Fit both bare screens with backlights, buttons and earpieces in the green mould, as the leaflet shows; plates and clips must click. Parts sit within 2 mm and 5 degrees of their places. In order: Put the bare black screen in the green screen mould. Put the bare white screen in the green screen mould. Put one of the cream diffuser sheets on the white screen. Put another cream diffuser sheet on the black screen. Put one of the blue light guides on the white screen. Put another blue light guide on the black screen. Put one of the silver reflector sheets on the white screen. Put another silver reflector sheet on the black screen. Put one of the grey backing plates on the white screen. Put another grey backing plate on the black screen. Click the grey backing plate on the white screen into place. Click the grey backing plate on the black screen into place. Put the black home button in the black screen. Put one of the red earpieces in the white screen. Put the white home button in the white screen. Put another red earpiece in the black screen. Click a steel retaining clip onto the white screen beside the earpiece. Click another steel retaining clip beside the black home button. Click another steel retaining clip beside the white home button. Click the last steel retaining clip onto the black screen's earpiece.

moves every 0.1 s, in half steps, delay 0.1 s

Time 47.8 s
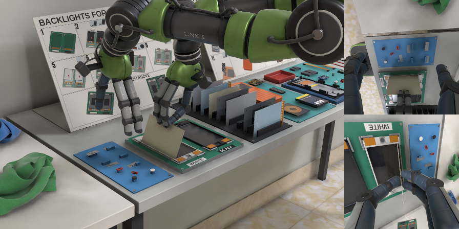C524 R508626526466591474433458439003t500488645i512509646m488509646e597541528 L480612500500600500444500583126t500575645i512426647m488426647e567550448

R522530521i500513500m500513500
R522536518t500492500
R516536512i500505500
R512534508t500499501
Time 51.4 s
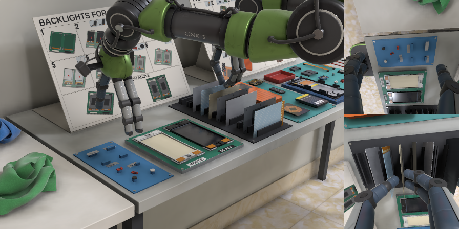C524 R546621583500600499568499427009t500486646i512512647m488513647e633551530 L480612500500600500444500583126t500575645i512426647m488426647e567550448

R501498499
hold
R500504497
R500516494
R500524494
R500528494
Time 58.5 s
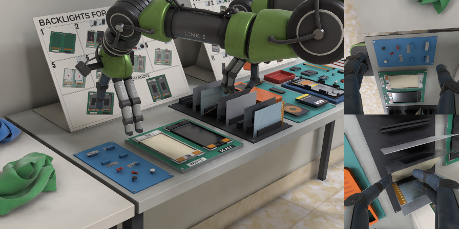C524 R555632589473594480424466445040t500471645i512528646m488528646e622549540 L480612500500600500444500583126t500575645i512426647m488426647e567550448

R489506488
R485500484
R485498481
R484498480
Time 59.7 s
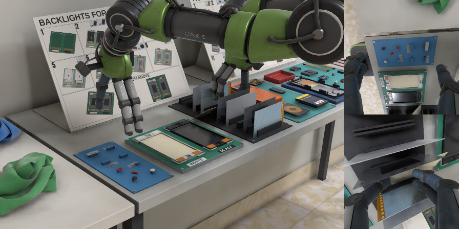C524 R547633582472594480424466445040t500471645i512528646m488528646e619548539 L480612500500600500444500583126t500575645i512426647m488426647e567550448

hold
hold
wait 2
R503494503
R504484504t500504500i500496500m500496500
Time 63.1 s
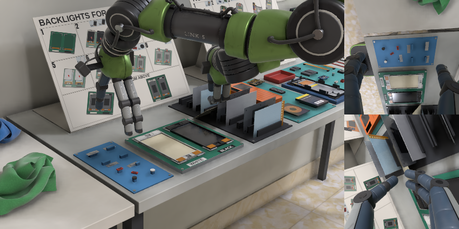C524 R535622560493578562532561427012t500485646i512514647m488514647e621549524 L480612500500600500444500583126t500575645i512426647m488426647e567550448

R501536477527466488500
R499536479525468488500
R501526486517478492500
hold
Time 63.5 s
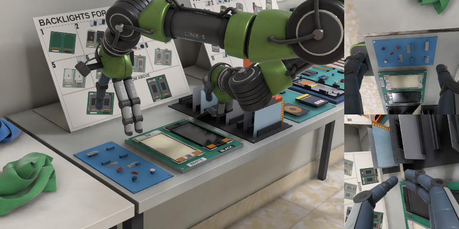C524 R535628557486569571549567444012t500485646i512514647m488514647e618549523 L480612500500600500444500583126t500575645i512426647m488426647e567550448

hold
R503500500500498500500
hold
hold
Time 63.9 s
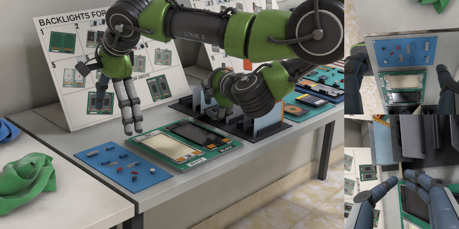C524 R535628557485568572550568446012t500485646i512514647m488514647e618549522 L480612500500600500444500583126t500575645i512426647m488426647e567550448

hold
R505504509497492508500
R508512517492484518500
R510518526488478522500
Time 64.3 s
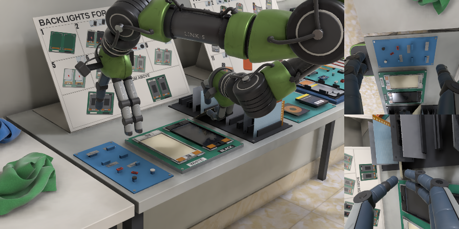C524 R535629558480569570550569447012t500485646i512514647m488514647e621549524 L480612500500600500444500583126t500575645i512426647m488426647e567550448

R507520526488478522500
R503516521492484515500
R499514514
hold
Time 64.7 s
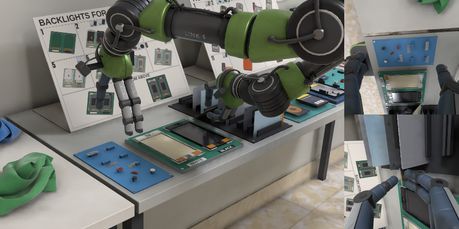C524 R535632562466570563548571448012t500485646i512514647m488514647e628550526 L480612500500600500444500583126t500575645i512426647m488426647e567550448

hold
hold
R503498500t500505500i500496500m500496500
Ri500495500m500495500
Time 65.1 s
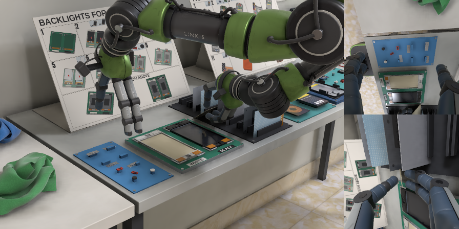C524 R535633562466570563548571448010t500486646i512513647m488513647e627550526 L480612500500600500444500583126t500575645i512426647m488426647e567550448

Rt500505500i500495500m500495500
Rt500506500i500495500m500495500
R501498501497500500500t500505500i500495500m500495500
R498494504490500493500t500501500i500499500m500499500
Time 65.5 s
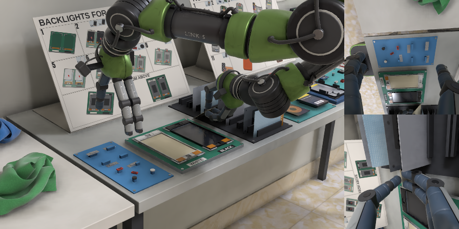C524 R535633562466570563548571448000t500492646i512508647m488508647e628550526 L480612500500600500444500583126t500575645i512426647m488426647e567550448

R495488507484500485500t500504497i500496498m500497498
R491478511475500476500t500508495i500494496m500495497
R490472512470500473500t500510495i500492496m500493497
R488460514467500470500m500493497
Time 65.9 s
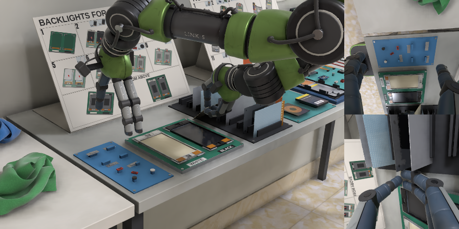C524 R534630563475581554555557440000t500493645i512507646m488507646e631551527 L480612500500600500444500583126t500575645i512426647m488426647e567550448

R490450512466500469500
R490438512466500469500
R488428511466498469500
R484422504470498473500
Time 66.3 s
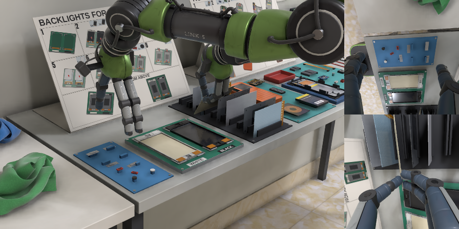C524 R532621565491593536563534430000t500494644i512507646m488507646e631551528 L480612500500600500444500583126t500575645i512426647m488426647e567550448

R482418495475500479500
R478424488477510483500
R477434483476522486500
R475452479478534491500
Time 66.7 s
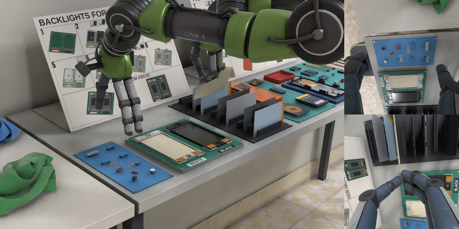C524 R529609564502598522563516424000t500494644i512507646m488507646e624550529 L480612500500600500444500583126t500575645i512426647m488426647e567550448

R477470478482540495500
R480486478485544498500
R481496479486544499500
R482500478486546499500
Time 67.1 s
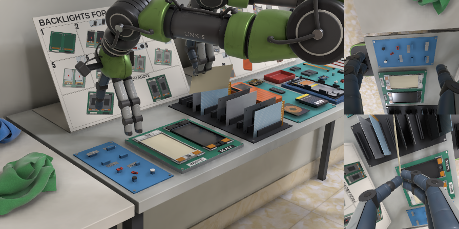C524 R524605560508599510543506410000t500494644i512507646m488507646e614548530 L480612500500600500444500583126t500575645i512426647m488426647e567550448

R484502480486546499500
R484500480486546499500
R482502481486546499500
R485502481487546501500
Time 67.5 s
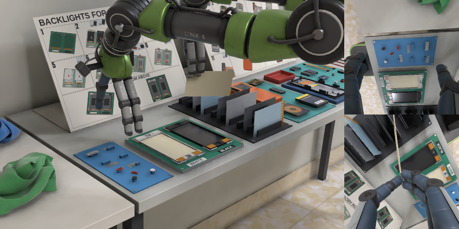C524 R521606556510600499517498401000t500494644i512507646m488507646e605545531 L480612500500600500444500583126t500575645i512426647m488426647e567550448

R487506482487544501500
R487508482487544501500
R487510482486544502500
R488512484484546501500
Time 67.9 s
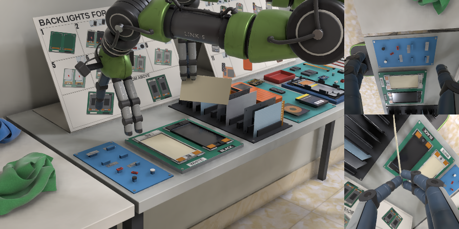C524 R518607553508599490490490401000t500494644i512507646m488507646e598542532 L480612500500600500444500583126t500575645i512426647m488426647e567550448

R489514485486546499500
R489518488486546499500
R492522488487546501500
R493526490486546502500
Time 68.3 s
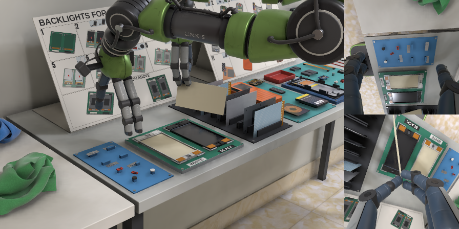C524 R516610550503598480464482408000t500494644i512507646m488507646e593539534 L480612500500600500444500583126t500575645i512426647m488426647e567550448

R496532490487544501500
R496536493487544501500
R497540494487544501500
R500544497487544501500
